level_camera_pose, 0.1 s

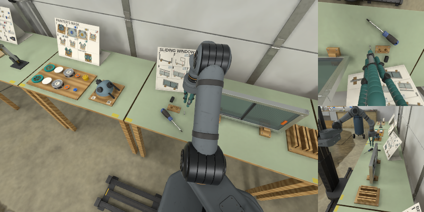R 172 733 538, 0 100 0, -90 0 -43, 23. Base. Camera 882, 0 82 57, 100 0 0
R543683384500600500410500457023 B500500500

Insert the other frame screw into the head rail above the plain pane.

R543695384500600501410500457022
